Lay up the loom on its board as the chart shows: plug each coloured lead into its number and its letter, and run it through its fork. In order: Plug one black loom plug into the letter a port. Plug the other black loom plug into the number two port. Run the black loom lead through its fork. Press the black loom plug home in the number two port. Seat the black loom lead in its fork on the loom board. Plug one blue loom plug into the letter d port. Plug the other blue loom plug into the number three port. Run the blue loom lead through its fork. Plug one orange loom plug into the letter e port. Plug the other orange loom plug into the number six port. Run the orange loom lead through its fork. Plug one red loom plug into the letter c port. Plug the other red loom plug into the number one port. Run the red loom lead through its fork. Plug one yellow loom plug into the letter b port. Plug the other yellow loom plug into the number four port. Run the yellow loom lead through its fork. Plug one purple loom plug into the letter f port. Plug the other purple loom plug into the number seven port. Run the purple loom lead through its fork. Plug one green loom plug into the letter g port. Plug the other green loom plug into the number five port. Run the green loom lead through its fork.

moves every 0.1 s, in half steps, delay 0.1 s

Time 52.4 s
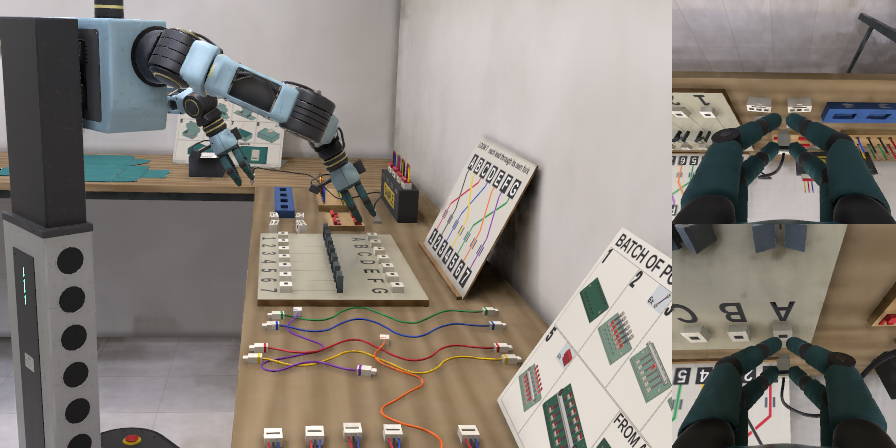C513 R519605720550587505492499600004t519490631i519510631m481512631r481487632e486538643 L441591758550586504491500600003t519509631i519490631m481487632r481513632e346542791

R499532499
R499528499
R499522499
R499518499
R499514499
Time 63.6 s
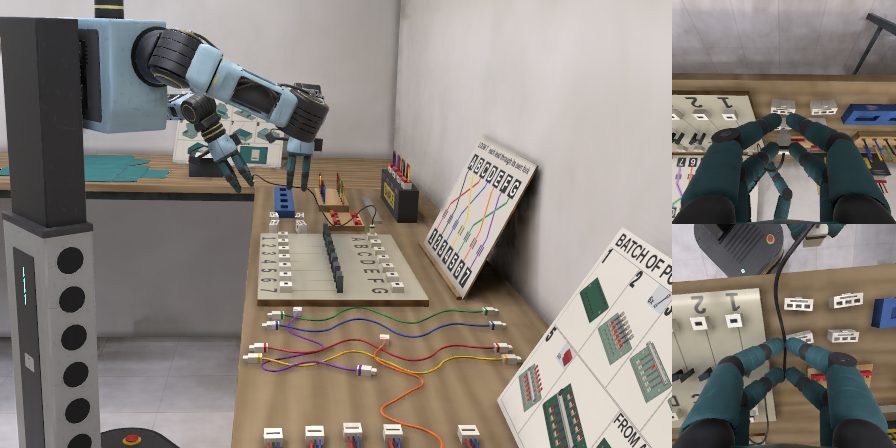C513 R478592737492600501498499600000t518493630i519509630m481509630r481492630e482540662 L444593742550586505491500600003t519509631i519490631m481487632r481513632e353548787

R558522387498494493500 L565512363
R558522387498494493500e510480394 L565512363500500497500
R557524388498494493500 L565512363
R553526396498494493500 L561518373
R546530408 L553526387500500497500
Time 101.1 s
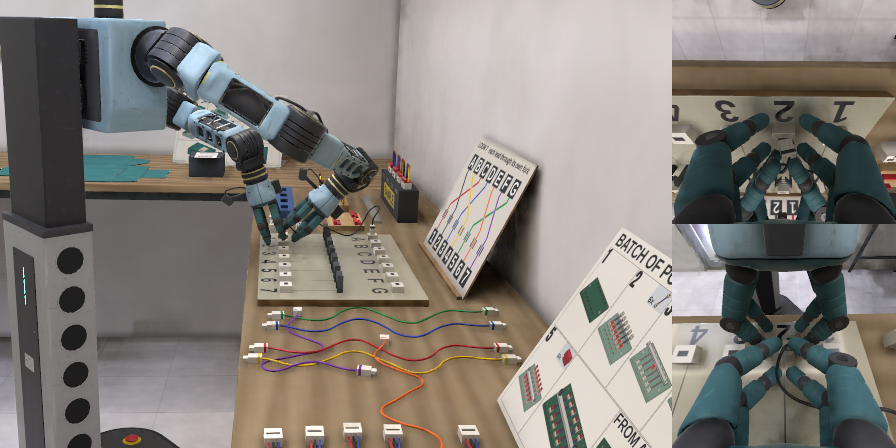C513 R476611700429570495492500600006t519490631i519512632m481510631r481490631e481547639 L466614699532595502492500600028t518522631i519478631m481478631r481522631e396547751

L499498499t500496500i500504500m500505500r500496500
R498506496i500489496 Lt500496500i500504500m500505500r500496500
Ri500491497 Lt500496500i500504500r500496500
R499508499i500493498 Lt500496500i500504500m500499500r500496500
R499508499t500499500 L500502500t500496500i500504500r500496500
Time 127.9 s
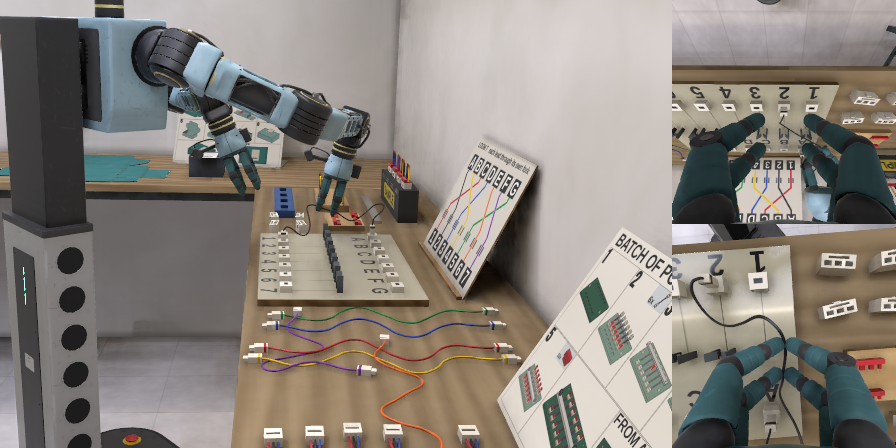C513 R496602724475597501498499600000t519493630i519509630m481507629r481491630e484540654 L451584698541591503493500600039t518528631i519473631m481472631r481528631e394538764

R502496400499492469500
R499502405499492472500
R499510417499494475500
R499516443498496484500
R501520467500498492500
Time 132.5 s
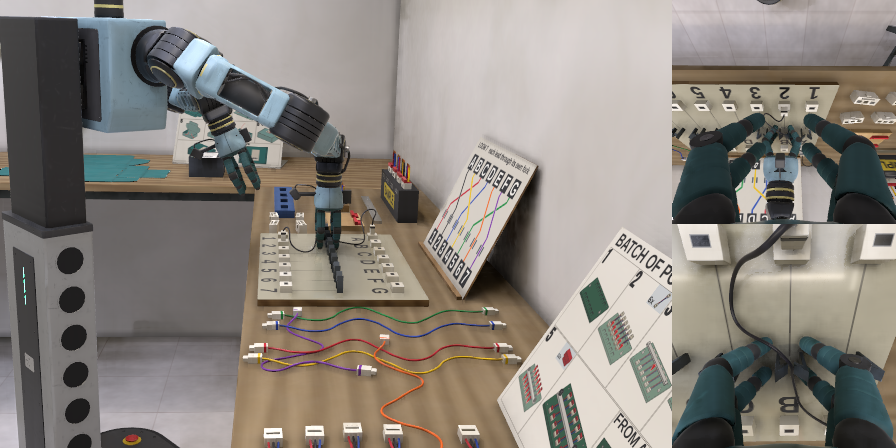C513 R497617700500600501491499600027t519480631i519523632m481523632r481478631e483540628 L451584698541591503493500600039t518528631i519473631m481472631r481528631e394538764

Ri500496499m500499500
Ri500496499m500498500r500500501
Ri500498499m500497499
Rr500501500
R499504501500500500500
Ri500501500m500499500r500501500
R499502501
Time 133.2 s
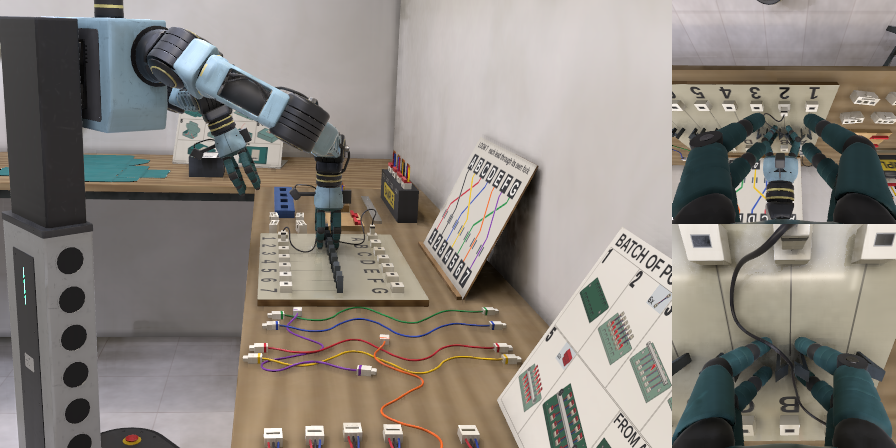C513 R497617700500600500491500600022t519480631i519519631m481520631r481479632e483540628 L451584698541591503492500600039t518528631i519473631m481472631r481528631e394538764

R497494500r500502500
R497480500
R497460500
R499440499
R499420499e511466488
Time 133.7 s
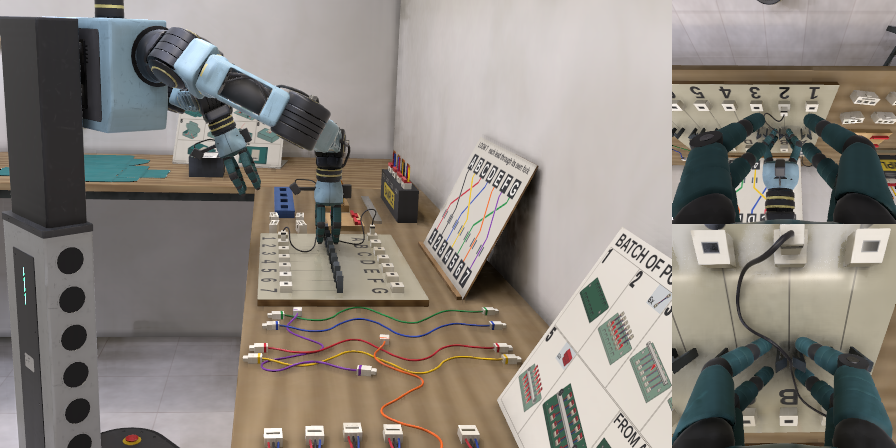C513 R497613700500600500491500600023t519480631i519520631m481520631r481480632e483539627 L451584698541591503492500600039t518528631i519473631m481472631r481528631e394538764

R500406500
R497394500
R497388500
R497404500
R499430499
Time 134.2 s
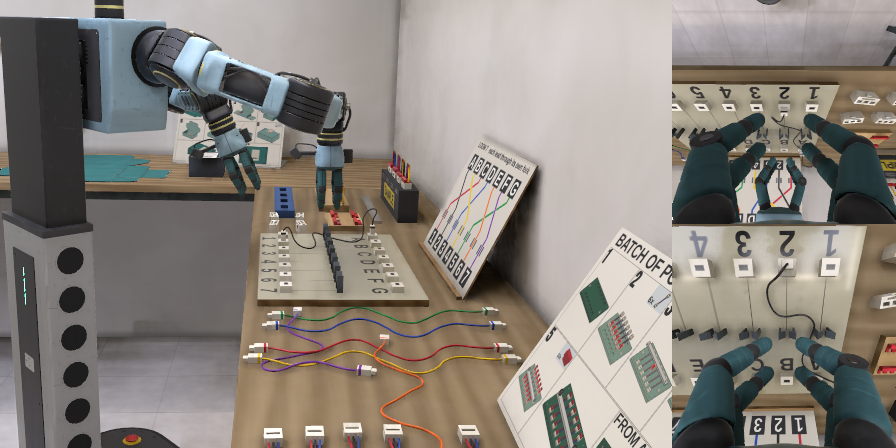C513 R497591700500600501491499600023t519480631i519520631m481520631r481480631e485531624 L451584698541591503493500600039t518528631i519473631m481472631r481528631e394539764

R497460500
hold
hold
hold
hold
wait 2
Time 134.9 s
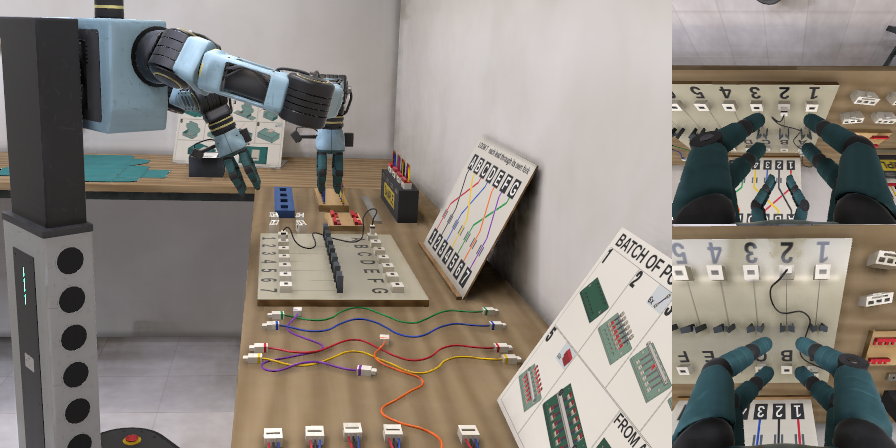C513 R497584700500600500491500600023t519480631i519520631m481520631r481480631e486529624 L451584698541591503492500600039t518528631i519473631m481472631r481528631e394539764

hold
R496502502
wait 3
R497518509499498501500
R498538523499496504500
R495570543499494507500
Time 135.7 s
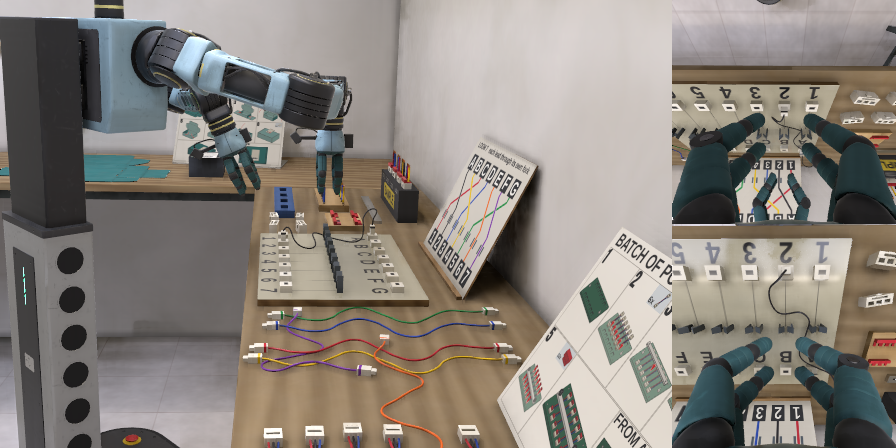C513 R497585701499600500491500600023t519480631i519520631m481520631r481480631e486529625 L451584698541591503492500600039t518528631i519473631m481472631r481528631e394539764

R494594558500492508500
R494606561500490508500
R496602551499492507500
R495588531
R496572516
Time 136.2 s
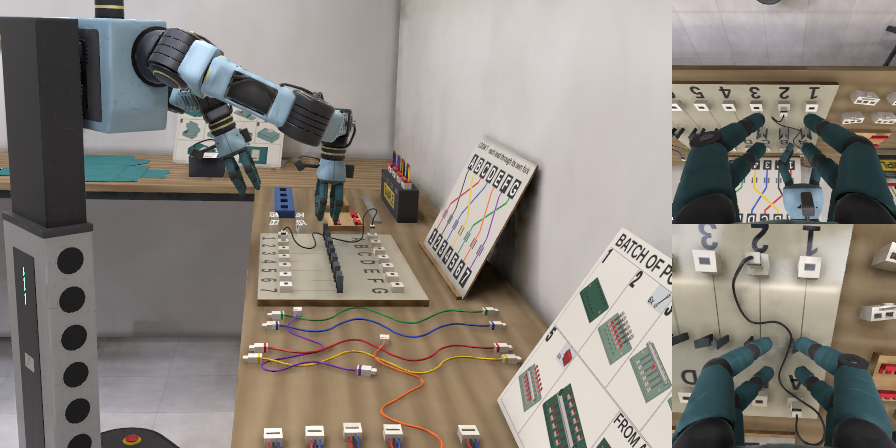C513 R496605712492600498485501599023t519480631i519520631m481520631r481480631e485539638 L451584698541591503492500600039t518528631i519473631m481472631r481528631e394539764

R497552506501498499500
R499536501e497506506
R497520500
hold
hold
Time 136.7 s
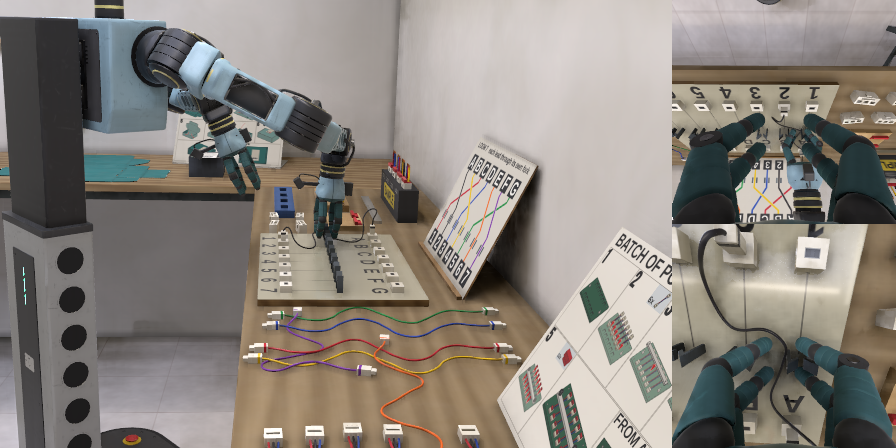C513 R496615714492600498484501599023t519480631i519520631m481520631r481480631e484542642 L451584698541591503492500600039t518528631i519473631m481472631r481528631e394539764

hold
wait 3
Rt500516498i500489498
hold
Rt500513498i500489498
Ri500490497
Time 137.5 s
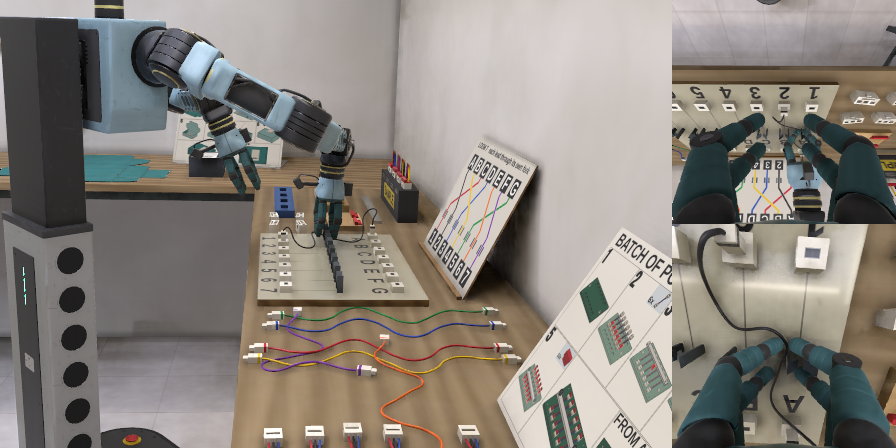C513 R496615713492600498484500599002t519494630i519512629m481520631r481480631e484542642 L451584698541591503492500600039t518528631i519473631m481472631r481528631e394539764

Ri500490497
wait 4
R499488499
R498472496
R500454489501502499500
R500446480
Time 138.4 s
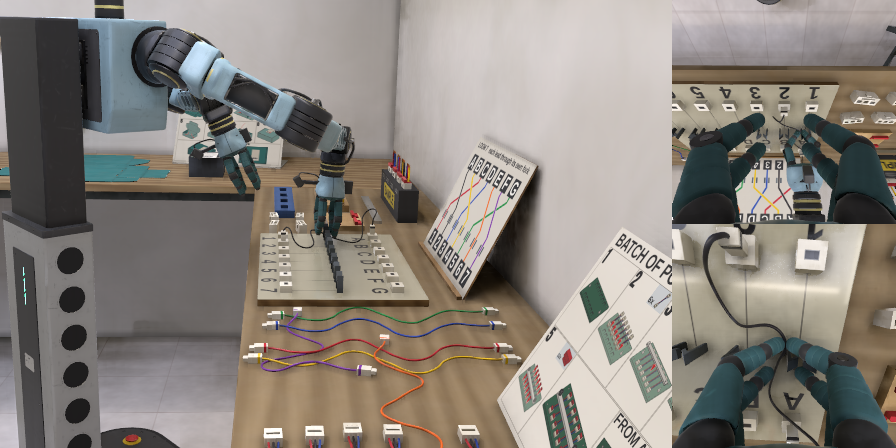C513 R496613713492600498484500599000t519493630i519510630m481520631r481480631e484542641 L451584698541591503492500600039t518528631i519473631m481472631r481528631e394539764

R499456460501506493500
R502474443501510490500
R503488439501512490500
R502496449500510492500
R501500470500506494500
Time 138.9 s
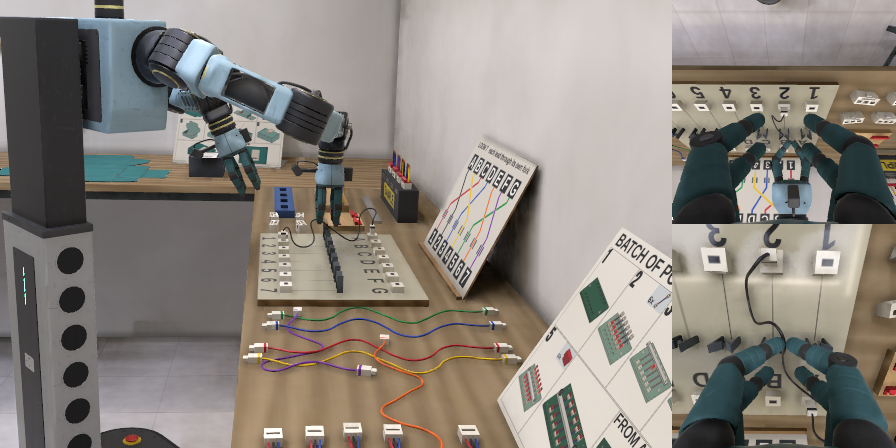C513 R497604705498600500489500599000t519493630i519510630m481520631r481480631e485537630 L451584698541591503493500600039t518528631i519473631m481472631r481528631e394539764

hold
R498502496
hold
hold
R497500500
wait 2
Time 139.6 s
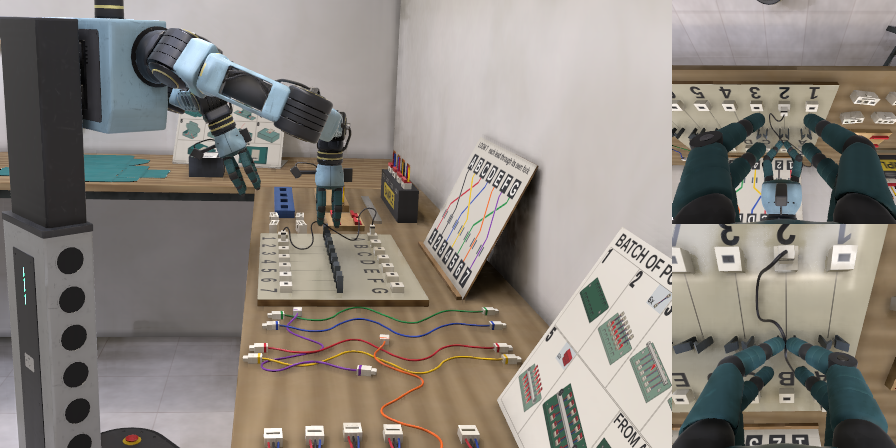C513 R497604701500600500492500600000t519493630i519510630m481520631r481480631e484536627 L451584698541591503492500600039t518528631i519473631m481472631r481528631e394539764

R497520500
R496540502
R496554502
R499554501
R497546503
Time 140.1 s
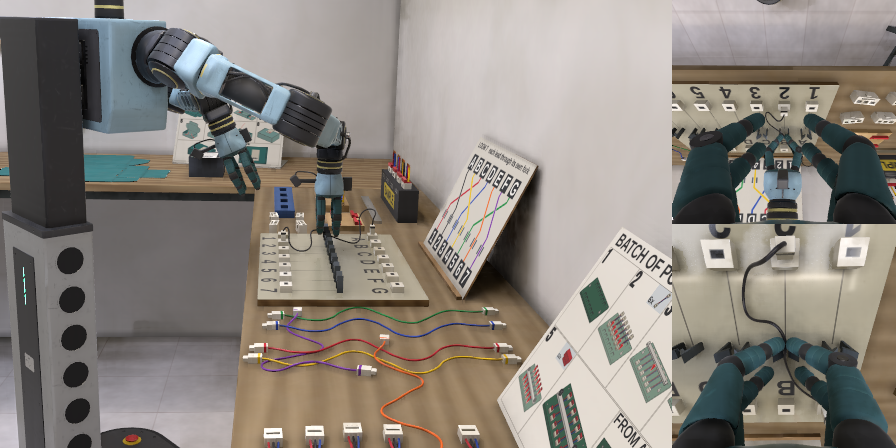C513 R497611701500600500492500600000t519493630i519510630m481520631r481480631e484538628 L451584698541591503492500600039t518528631i519473631m481472631r481528631e394539764

R496538502
R497524506
R496512510
R498502514
R496498513
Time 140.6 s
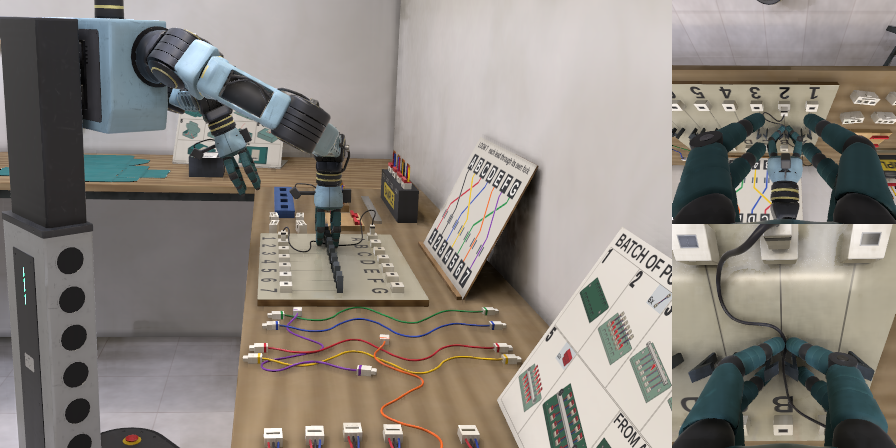C513 R497617702500600500492500600000t519493630i519510630m481520631r481480631e483541630 L451584698541591503493500600039t518528631i519473631m481472631r481528631e394539764

R496494510
R497492506
hold
hold
hold
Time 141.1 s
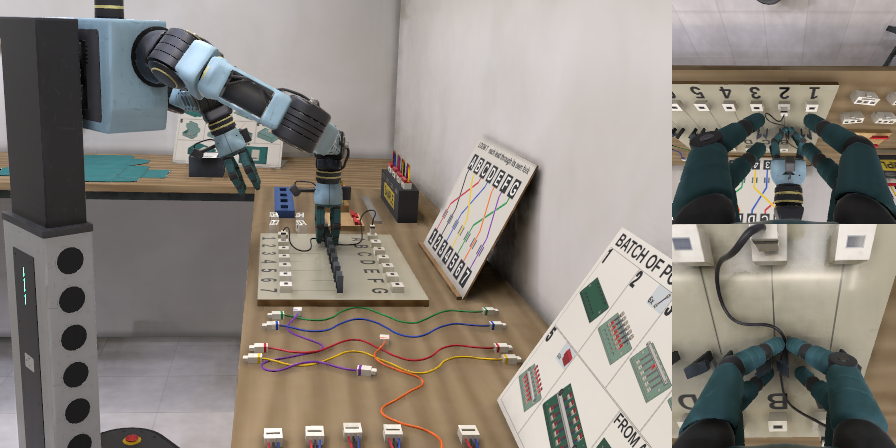C513 R497616704500600500492500600000t519493630i519510630m481520631r481480631e483541632 L451584698541591503493500600039t518528631i519473631m481472631r481528631e394539764

R497500503
R497500506
R497498506
hold
hold
hold
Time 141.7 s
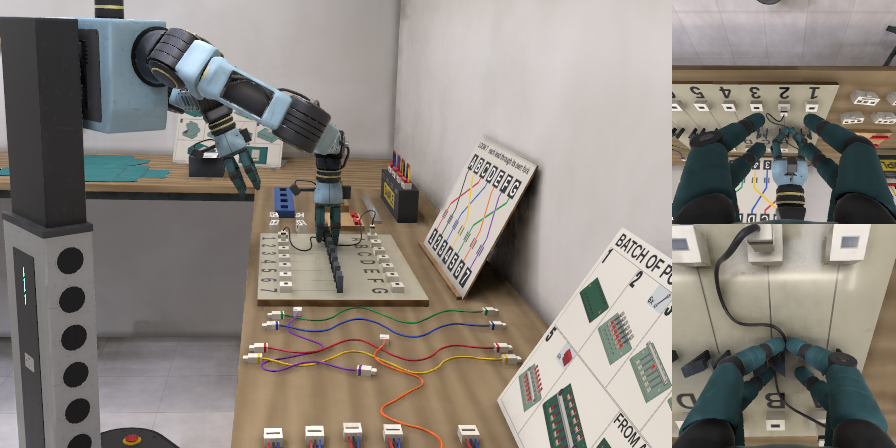C513 R497615705500600500492500600000t519493630i519510630m481520631r481480631e483541632 L451584698541591503492500600039t518528631i519473631m481472631r481528631e394539764

hold
Rt500485501i500511501
Rt500482500i500513501
Rt499483500i500513501
Rt500496500i500505500
Rt500503500i500499500
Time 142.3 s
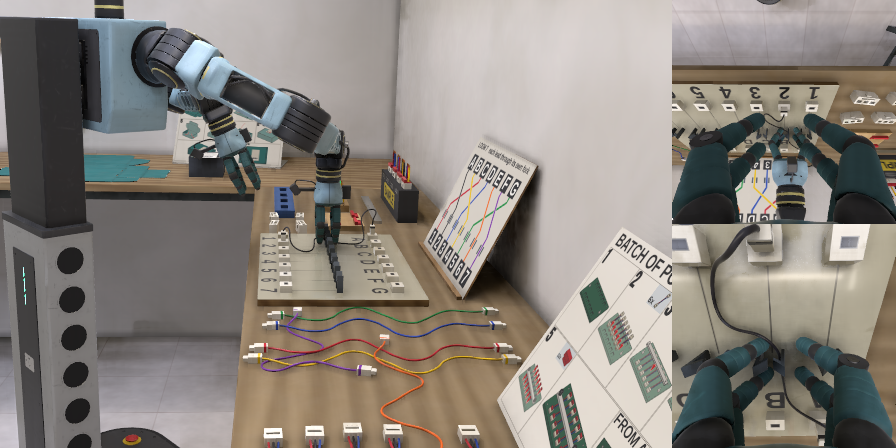C513 R497615705500600500492500600029t518476631i519521631m481520631r481480631e483541632 L451584698541591503492500600039t518528631i519473631m481472631r481528631e394539764

Ri500498500
hold
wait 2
R499494499
R499486499
R500470497
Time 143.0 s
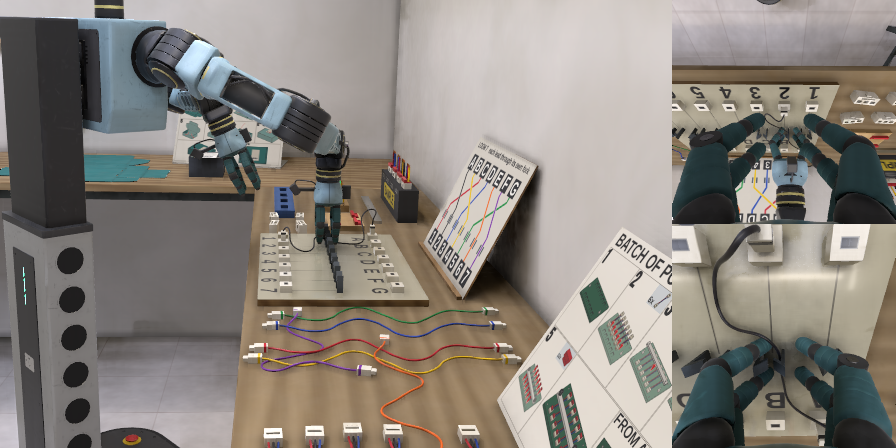C513 R497615705500600500492500600023t519480631i519520631m481520631r481480631e483541632 L451584698541591503492500600039t518528631i519473631m481472631r481528631e394539764

R501456496
R500436494
R498418493e511462483
R497398492
R496388490
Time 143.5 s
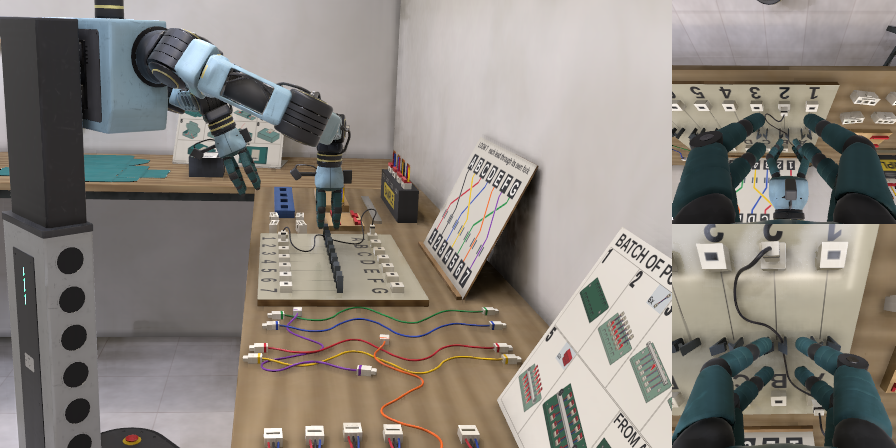C513 R497604704500600501492499600023t519480631i519520631m481520631r481480631e485537629 L451584698541591503493500600039t518528631i519473631m481472631r481528631e394539764

R496402490
R496428493
R497460497
hold
hold
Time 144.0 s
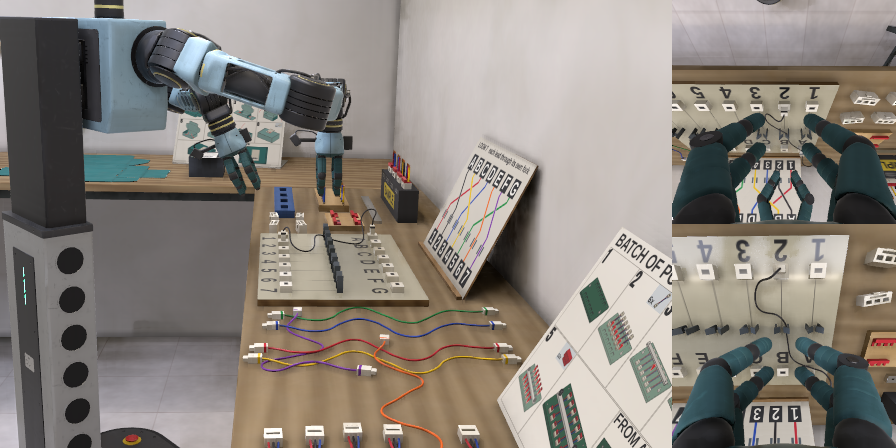C513 R497585702500600501492499600023t519480631i519520631m481520631r481480631e486530627 L451584698541591503493500600039t518528631i519473631m481472631r481528631e394539764

R499500499
hold
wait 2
B500499499
B500495497
B499489494
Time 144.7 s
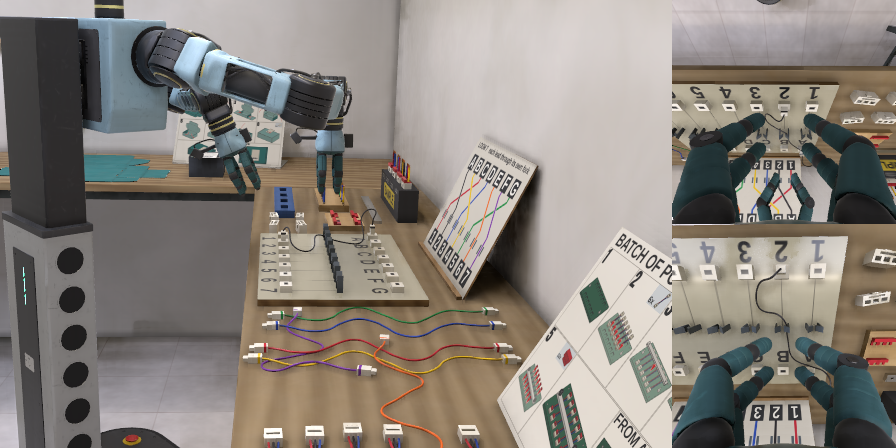C513 R497584702500600500492500600023t519480631i519520631m481520631r481480631e486530627 L451584698541591503493500600039t518528631i519473631m481472631r481528631e394539764

B499483491
B499477487
B498471484
B498466481
B498462478
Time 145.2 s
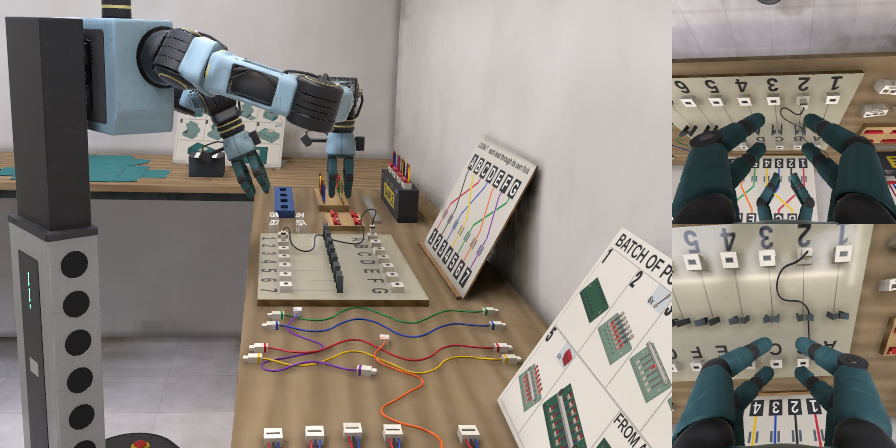C513 R505584689500600500496500600023t519480631i519520631m481520631r481480631e491530614 L459584687541591501497501600039t518528631i519473631m481472631r481528631e404539755

B497458476
B496454474
B496450471
B496446469
B496443468
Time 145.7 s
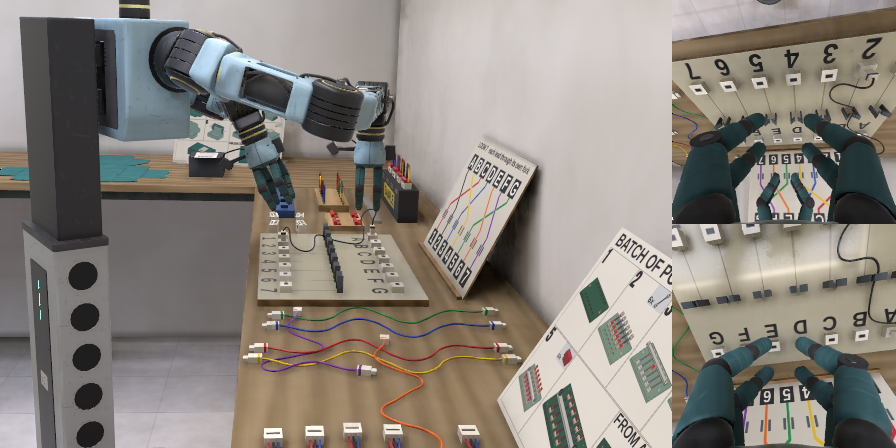C513 R520584657500600500505500600023t519480631i519520631m481520631r481480631e499530583 L474584659541591497506500600039t518528631i519473631m481472631r481528631e427539732

B496441467
R497500500 B495440466
B495439465
B495438465
B495438465
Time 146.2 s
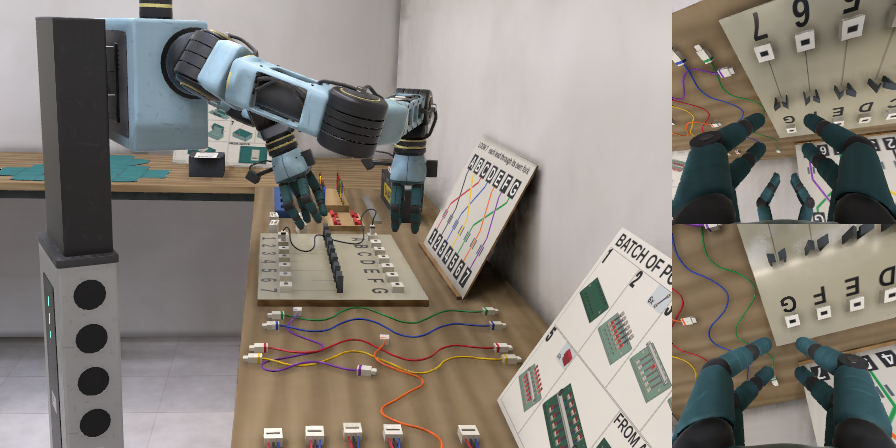C513 R537584612500600500518500598023t519480631i519520631m481520631r481480631e506530542 L491584619541591492519500598039t518528631i519473631m481472631r481528631e453539698

B495439465
B495440465
B496441466
B496443468
B496446470
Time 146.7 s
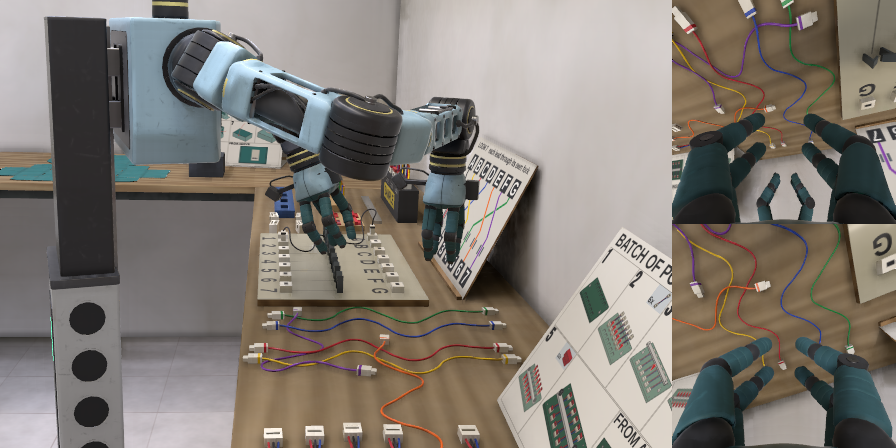C513 R547584563500600500531500595023t519480631i519520631m481520631r481480631e507530498 L503584577539591487532500595039t518528631i519473631m481472631r481528631e476539660

B496450472
B497454473
B497458475
B497462478
B498466482
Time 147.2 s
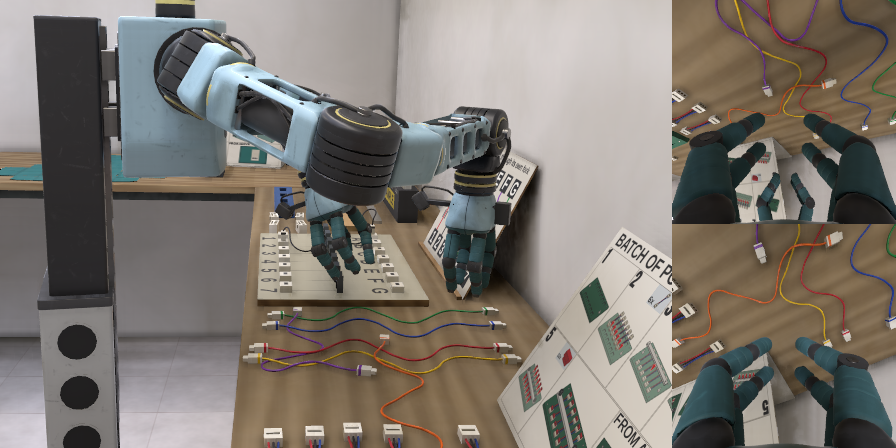C513 R550584524500600500541500591023t519480631i519520631m481520631r481480631e504530463 L508584542537591483542500591039t518528631i519473631m481472631r481528631e490539628

B499472484
B499477487
B499483490
B499489494
B499495497
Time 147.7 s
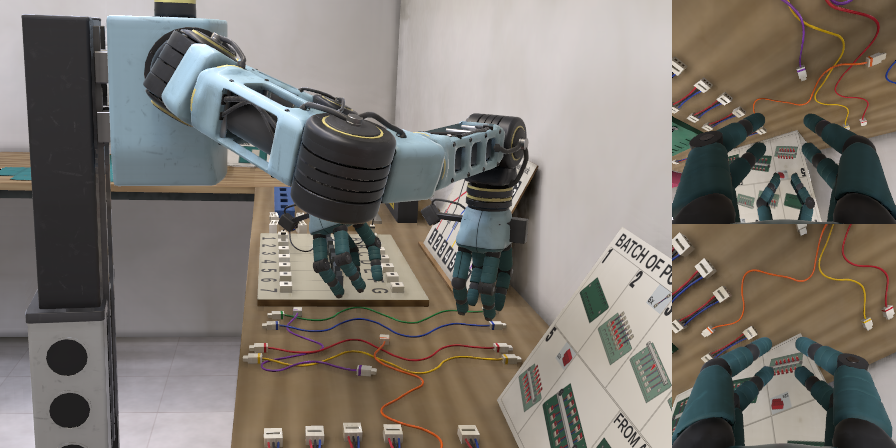C513 R551585502500600500546500589023t519480631i519520631m481520631r481480631e501530444 L510584523536591481547500588039t518528631i519473631m481472631r481528631e496539610

hold
hold
hold
hold
R493496490 L506504511507512496500t500497500i500502500m500502500r500498500
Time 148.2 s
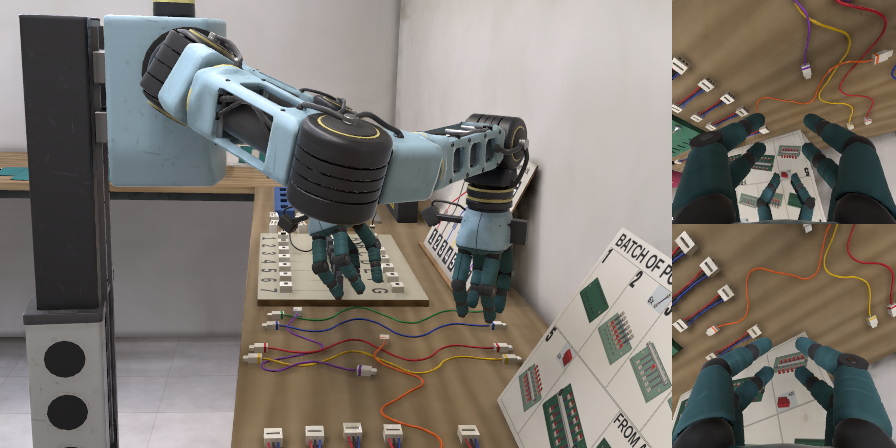C513 R551584501500600500546500589023t519480631i519520631m481520631r481480631e501530442 L509584521536591480547500588039t518528631i519473631m481472631r481528631e497539608

R488488478 L518506528514528491500t500495500i500504500m500505500r500495500
R481478459 L537510549525550482500t500495500
R476470444 L550512564535568478500t500495500i500504500m500505500r500495500
R472464434 L558514575542578474500t500496500i500504500m500505500r500495500
R470462430 L561514581547582473500i500504500r500496500
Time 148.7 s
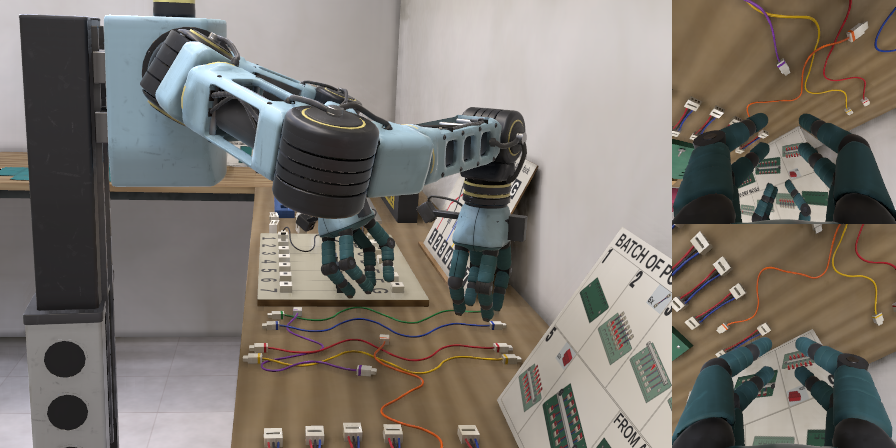C513 R548581494501600500546500589023t519480631i519520631m481520631r481480631e496527438 L515586528539590482568485572030t518522631i519476631m481476631r481524631e498534614

R469462429 L561516583550584473500t500497499m500504499r500496499
R470462430 L563516582552584475500t500493498i500509498m500510497r500490497
R470462430 L563516582553582476500t501500500i500501500m500501500r500499500
R470462430 L561514581555582478500t500502501i500499501m500498501r500502501
R469462429 L561514581556582479500
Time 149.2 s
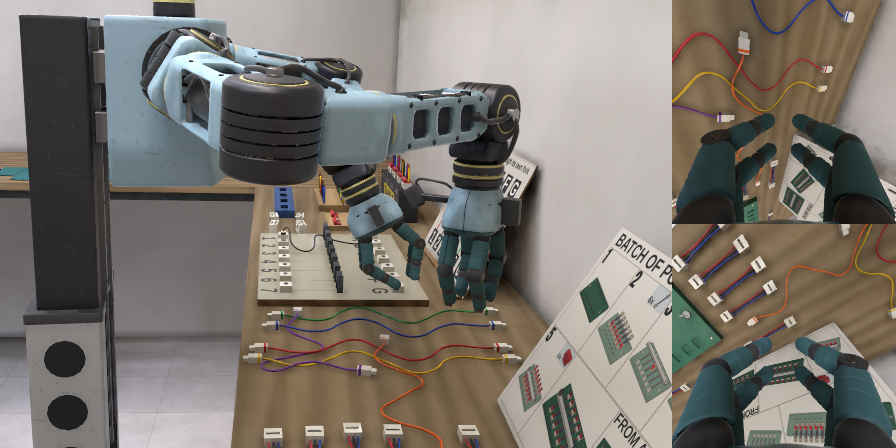C513 R542572479501600500546499589023t519480631i519520631m481520631r481480631e484518429 L529589546547587488588453508016t518516630i519483630m481484629r481515629e499521626

R469462429 L563514582558580480500
R469462429 L563516582559580482500
R469462429 L563516582560578483500e493446516
R469462429 L561516581562578482500e494446506
R470462430 L561514581563576483500e496454502
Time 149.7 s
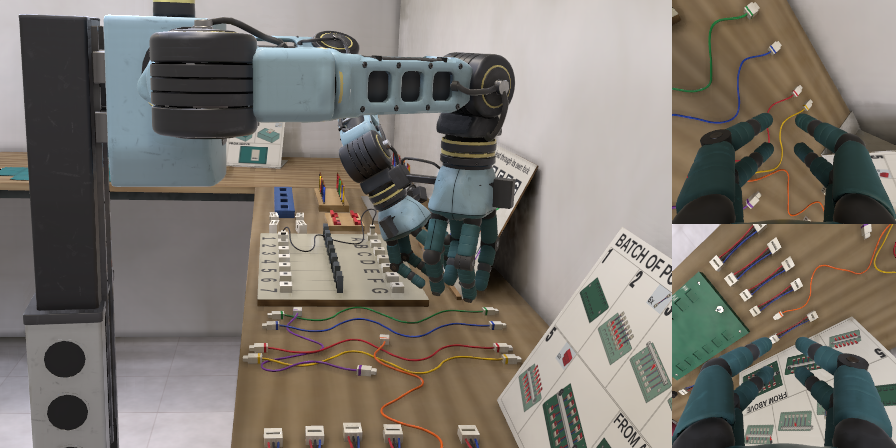C513 R536564462501600500546499589023t519480631i519520631m481520631r481480631e469508424 L544592564554584494563455437022t518519631i519481631m481481631r481519631e497510632

R470462430 L561516581565576484500e497458494
R470462433 L560520579563572486500e498468493
R475470445 L547538570555558480500e504502490
R481478459 L531554554542540474500e507534493
R488488478 L512564534526522473500e506556500
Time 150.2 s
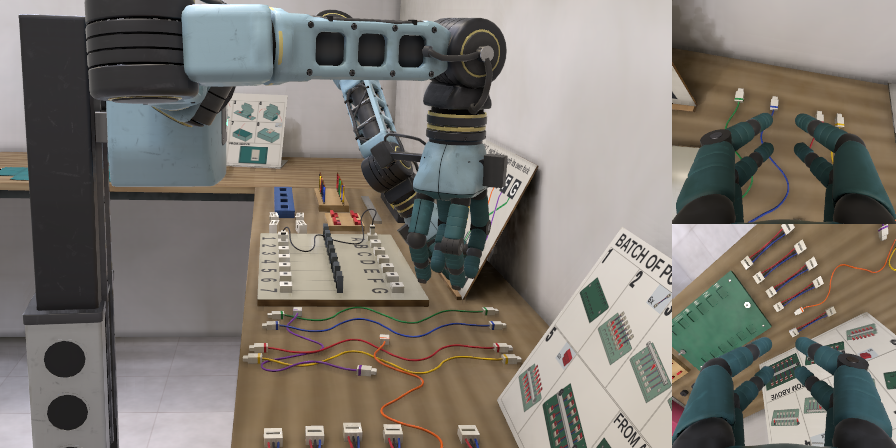C513 R530555447501600500546499589023t519480631i519520631m481520631r481480631e457501423 L557596581563578500512490401022t518519631i519481631m481481631r481519631e497502631

L500558517512510476500
L496538504502502483500
L494520500
hold
L497502500499500499500
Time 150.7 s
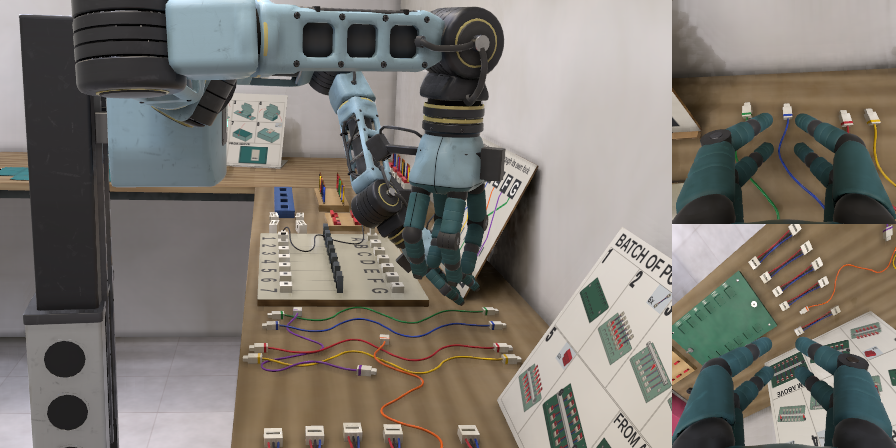C513 R529554444500600500547500589023t519480631i519520631m481520631r481480631e455501423 L559606585574567501501501400022t518519631i519481631m481481631r481519631e498512631

hold
hold
L510508498500500492500e499526501
L525516497500500480500e494556506
L547528495501498465500e489598500
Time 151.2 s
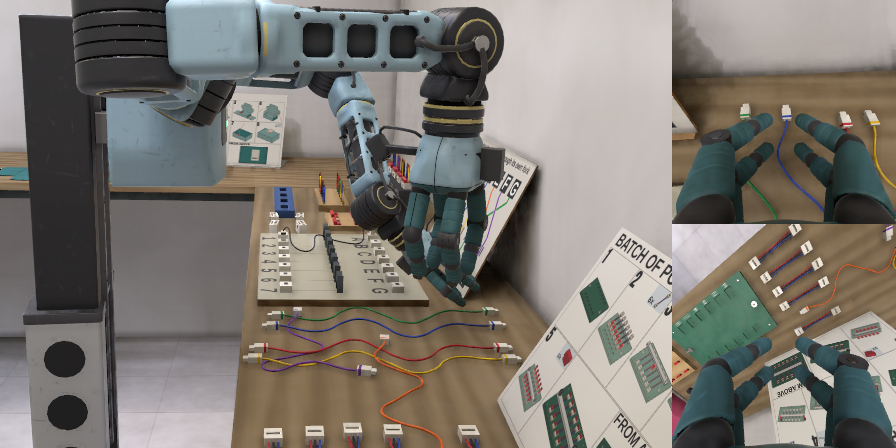C513 R529554444500600500547500589023t519480631i519520631m481520631r481480631e455501423 L560607585576565501501500400022t518519631i519481631m481481631r481519631e498514631

L561536494500498453500e481620491
L556544496500498453500e477622478
L544546498499500463500e474604475
L525540499499500477500e477576481
L511530500e481550488
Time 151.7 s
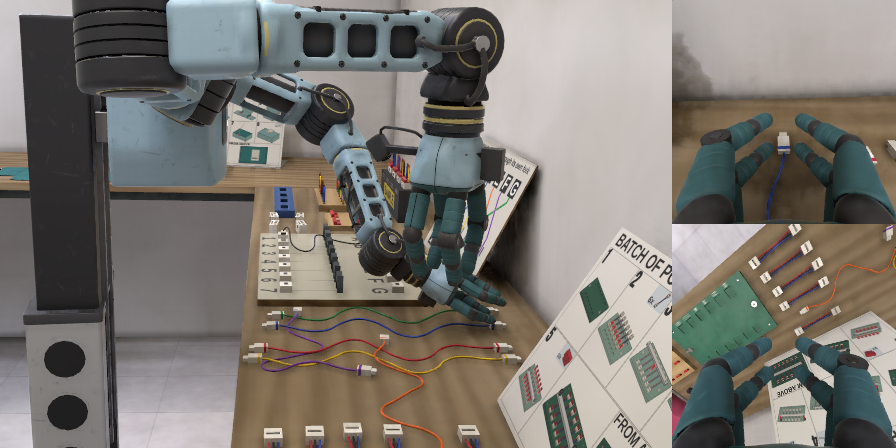C513 R529554445500600500546500589023t519480631i519520631m481520631r481480631e455501423 L573614584591542503503500400022t518519631i519481631m481481631r481519631e494536629

L501518501
hold
hold
hold
Lt500495500i500505500m500505500r500495500
hold
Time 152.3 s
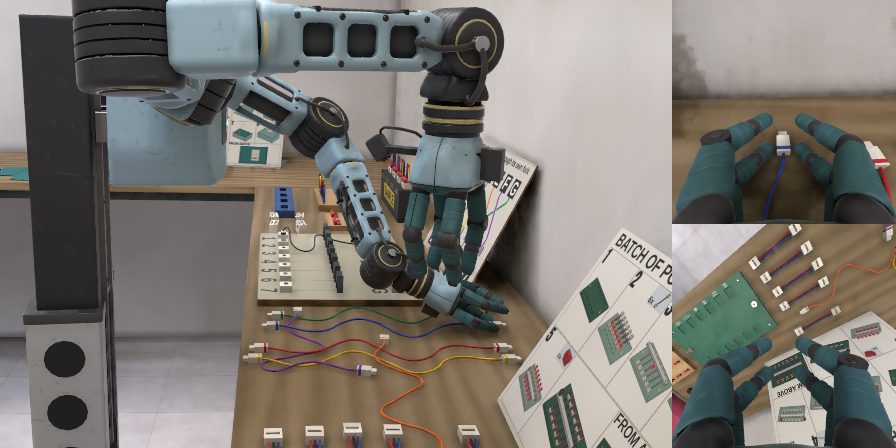C513 R529554445500600500547500589023t519480631i519520631m481520631r481480631e455500423 L574617584592539502503500400022t518519631i519481631m481481631r481519631e492542627

Lt500495500i500505500r500495500
Lt500495500i500505500m500505500r500495500
Lt500495500i500505500m500502500r500498500
Lt500495500i500505500m500499500r500501500
Lt500495500i500505500
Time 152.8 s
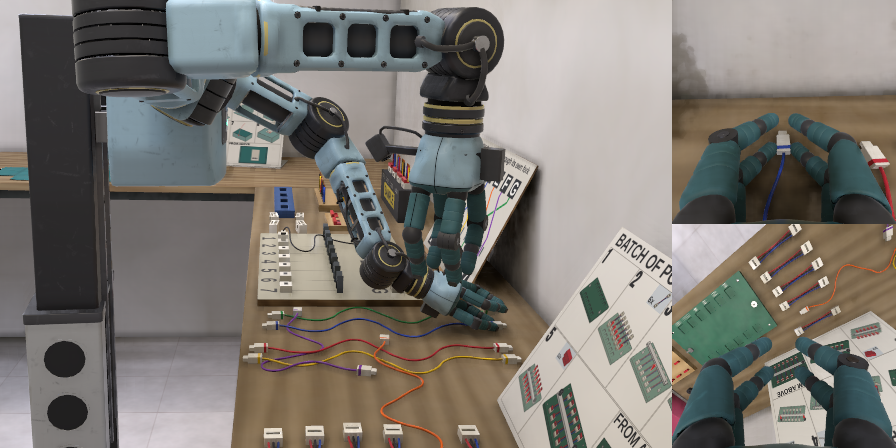C513 R529554445500600500547500589023t519480631i519520631m481520631r481480631e455500423 L573617584592539502503500400007t518511631i519488631m481485631r481515632e492542627

Lt500495500i500505500
Lt500496500i500505500r500499500
Lt500494497i500509496m500511496r500489496
Lt500486492i500522487m500525489r500475489
Lt500491495i500515492m500517494r500484494
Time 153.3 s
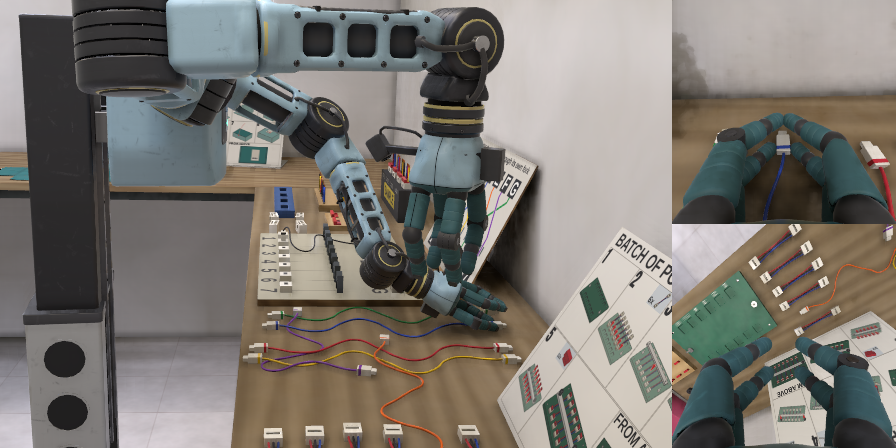C513 R529554445500600500547500589023t519480631i519520631m481520631r481480631e455500423 L573617584592539502503500400000t518506631i519493632m481485631r481514631e492542627

Lt500498499i500504498m500506498r500494498
Lt500499499i500503498
Li500503498m500506498r500494498
hold
L499498501
L500486503489498503500t501500500i500502499m500506499r500494499
L500468506476492508500t500503500i500498500m500505499r500495499
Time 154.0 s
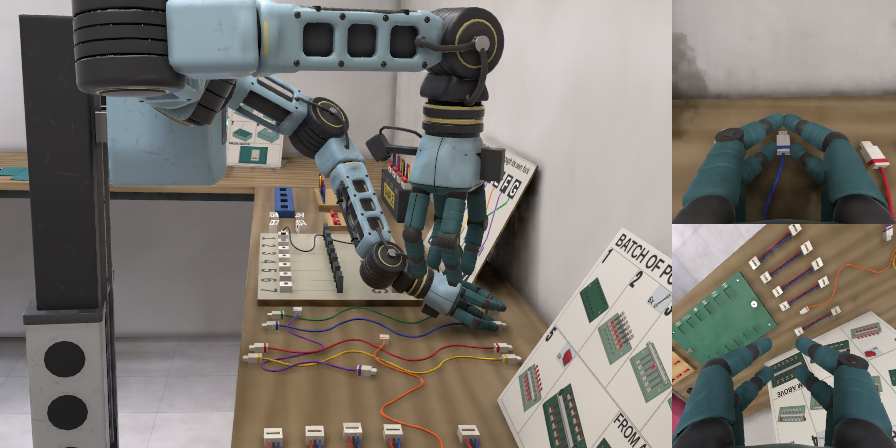C513 R529554445500600500547500589023t519480631i519520631m481520631r481480631e455500423 L573617584592539502503500400000t518506630i519493631m481486631r481514631e492542627

R496502504 L499442510457486517500t500505501i500496501m500505500r500496500
R495504511500498500500 L495422514440478523500
R488512536500496503500 L483424517430472527500m500506499r500495499
R482518560499494507500 L469438521424468530500i500499500m500507498r500494498
R475526581499492510500e530520498 L455458524424464533500m500507498r500493498
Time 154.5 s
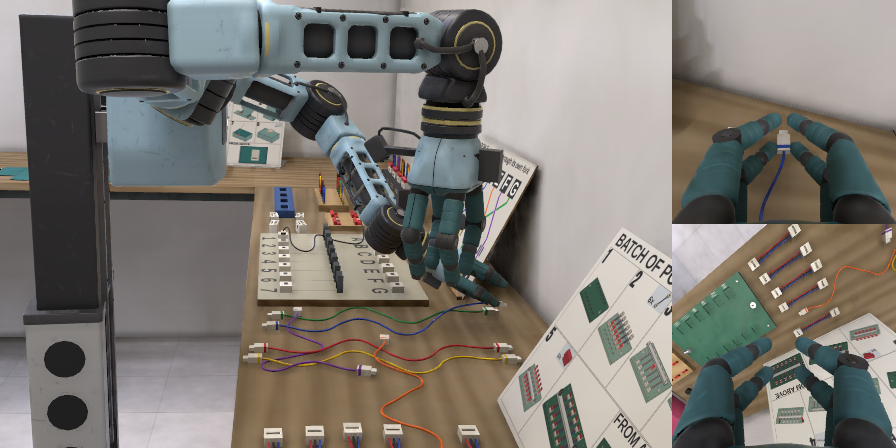C513 R528555447500600500546500589023t519480631i519520631m481520631r481480631e455500423 L572606586586550498517468407005t518511631i519490631m481486633r481514633e490534639

R472528593500490511500 L447470527426462534500m500508498r500492498
R471532600502490513500 L443474528429458534500t500499500i500501500m500509497r500491497
R470532601502490513500 L441476527432454537500r500491497
R471532603502490513500 L440478528434452540500m500510496r500490496
R470532601502488513500 L441478527436450541500m500511496r500489496
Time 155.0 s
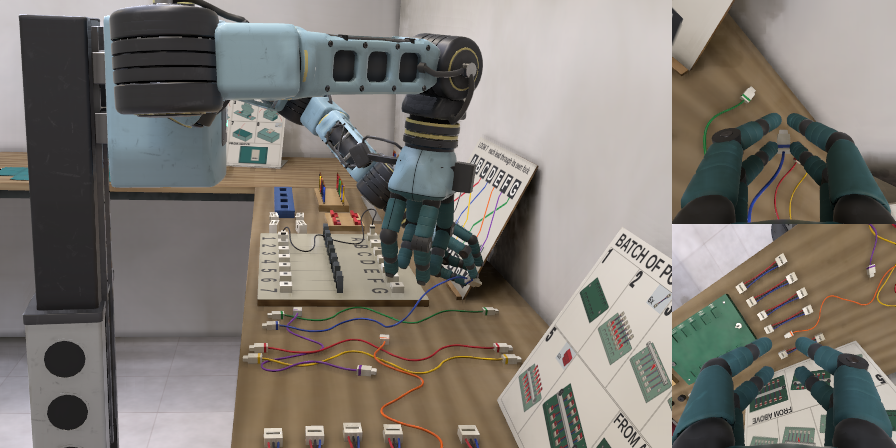C513 R522561466491600499539504592023t519480631i519520631m481520631r481480631e464505423 L561598591573567490553435446004t518510631i519490631m481486633r481514633e481529654

R470534601503488511500 L441478527439448544500
R470534601503490511500 L441480527443444545500m500512495r500488495
R470534601505490513500 L440480528446442545500m500513495r500487495
R470532601505490513500 L440480528450440546500m500513494r500487494
R471532600505490513500e582556550 L440480528453438549500m500514494r500486494
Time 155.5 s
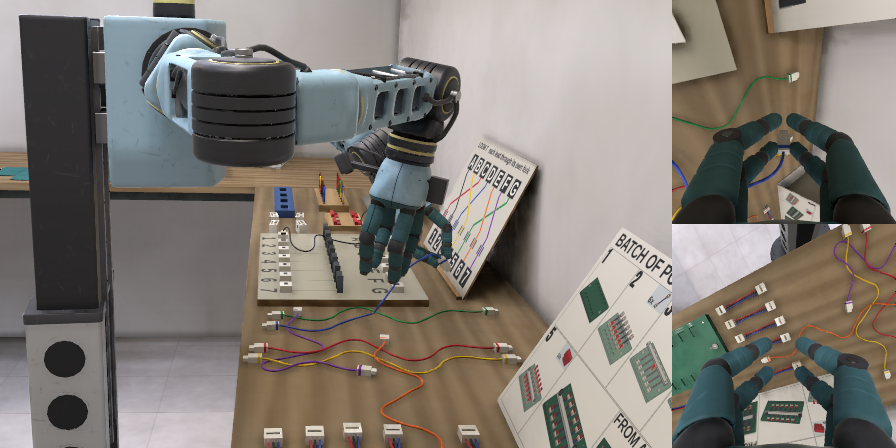C513 R516568489482598499531506595023t519480631i519520631m481520631r481480631e481516427 L548593597555581481583444503003t518510631i519490631m481486633r481514632e471526663

R470532601503490511500e579556556 L441480527457438551500
R471534603503490511500e576554562 L441480527460438550500m500515493r500485494
R470534604505488513500 L444482524464440549500m500516493
R469536611505488513500 L455486521474450539500r500484493
R465538618506488514500 L468492513484466529500m500517493r500483493
